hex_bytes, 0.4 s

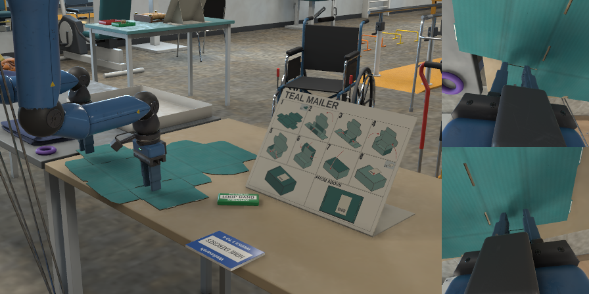R -186 607 1525, 5 100 4, 57 0 -82, 30. L -424 597 1802, 6 100 0, 60 -4 -80, 30. Base. Camera 639, 0 31 95, 100 0 0

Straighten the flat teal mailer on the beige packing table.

8167ED8CB7EE7F8809AE29CB7FB8CF87E82E880AF8800800800
